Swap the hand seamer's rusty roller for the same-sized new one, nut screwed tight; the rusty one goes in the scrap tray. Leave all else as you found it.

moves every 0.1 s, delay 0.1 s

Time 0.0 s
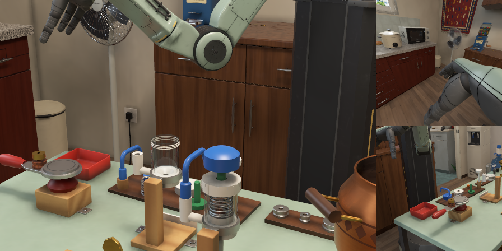C519 R411560605446584508500491600115t519487648i527625649m505626650r484626645e511569590

hold
Rm500498500
Ri497500500m500477498r500488501
Ri495500500m501448482r500451492
Ri493500499m502437455r502431465
Rm502456451r503443438
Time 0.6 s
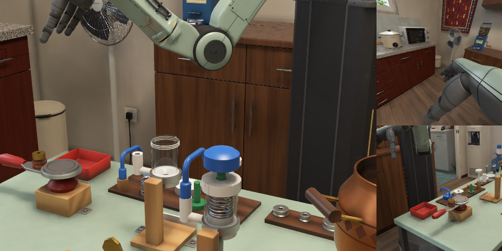C519 R411560605446584508500491600097t519487648i523624649m506583638r483589642e511569590

Rm502482466r504475446
Rm501496487r501495472
Rm500498492r500500492
Ri500501500m500500494
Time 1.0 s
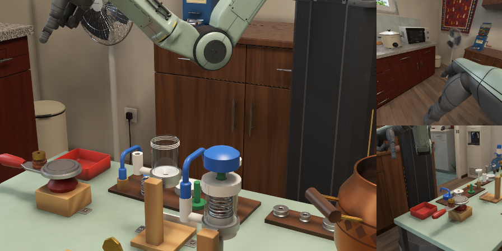C519 R411560605446584508500491600081t520487647i520621650m508553595r487549582e511569590

R501501498501499500500t500503501i500497500m500500496
R502502496502496500500t500507501i500493500
R503504491503493500500t500510501i500491500
R504506486504489501500t500511500i500491500
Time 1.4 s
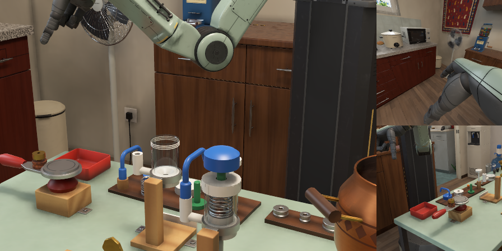C519 R412560603445583507496489599072t520492649i520615650m508553590r487549580e514570590

R505508482506486501500t500510500i500490500
R506509481507485501500t500510500i500490500
R506509480507484501500t500510500i500490500
R506510480507484501500t500511500i500490500
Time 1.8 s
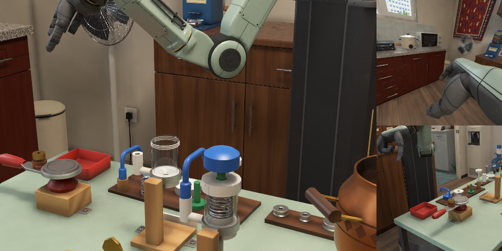C519 R413563596444583504479481596055t520504649i520604650m508553590r487549580e521575590

R506510480507484501500t500511500i500489500
R506510480507484501500t500510500i500489500
R506510480507484501500t500510500i500495500
R506510480507483501500t500499500
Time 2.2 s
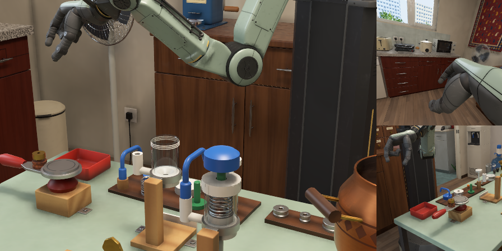C519 R416568587442582499456470585035t520518649i520590650m508553590r487549580e531580592

R506509480507483501500t500511498i501486497m500500498r500500498
R506509480506484501500t499500500i500498500m500500501r500499500
R506510480506484501500t500503500m500500501r500500501
R506510481507484501500t500500501i499506501r500500501
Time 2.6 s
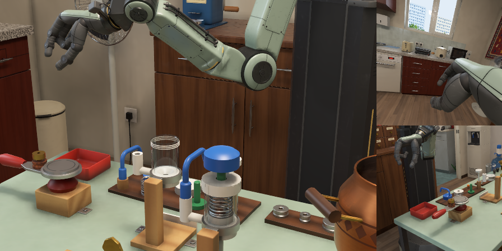C519 R419573577443582493435460565024t519525648i520583649m508552589r487548579e542584596

R505509481507484501500
R505509480507484501500t500501500
R506510480507484501500
R506510480506483501500
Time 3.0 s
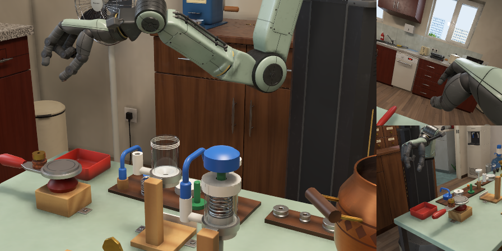C519 R421576569444582489424454546025t519525649i520587650m508553590r487548580e547585598

R505509480506483500500
R505509480507484501500
R505510480507484501500
R505510480506484500500
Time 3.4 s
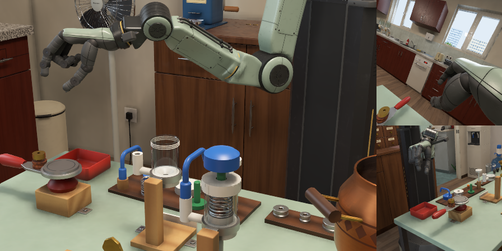C519 R424580560446583484416449520025t519526649i520587650m508553590r487548580e551586600

R505509480506483500500
R505509480507483501500
R505509480507484501500
R505509480506484501500
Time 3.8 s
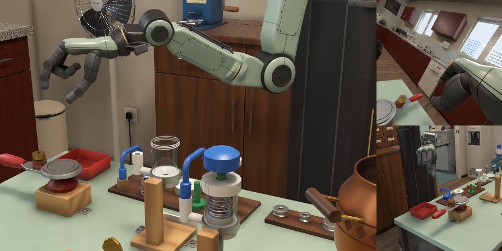C519 R426585551450584480415448493025t519526649i520587650m508553590r487548580e552586601

R505508481506484500500
R505508482506485500500
R504506485505488500500
R502505490503492500500
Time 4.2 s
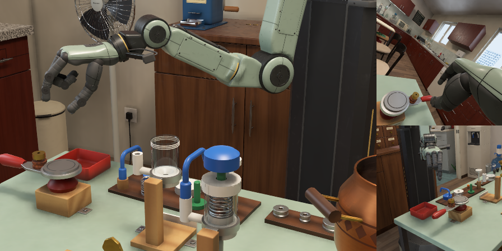C519 R429589542454586478420449468025t519526649i520587650m508553590r487548580e551586601

R501503495501496500500
hold
hold
hold
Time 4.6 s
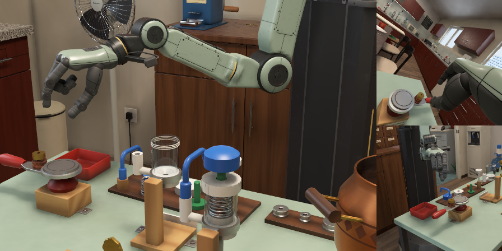C519 R430590539455586477423450460025t519526649i520587650m508553590r487548580e550586600

hold
R498502498501500498500
R496504496502501495500
R492507493504502492500
R488510491505502489500
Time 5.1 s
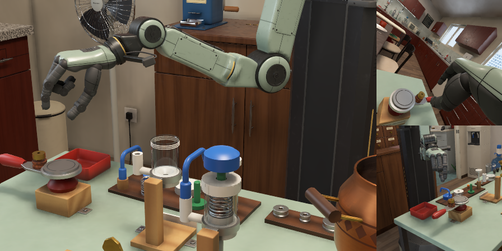C519 R429591538458588478421453460025t519526649i520587650m508553590r487548580e548585599

R486512489506502486500
R485514488507503485500
R484515487507503485500
R484516486507503485500
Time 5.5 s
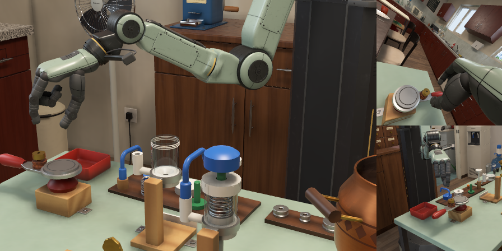C519 R424597534476596488412473460025t519526649i520587650m508553590r487548580e534581592

R486516488507503485500
R489515491506502487500
R494517495503501493500
R498519498501501498500
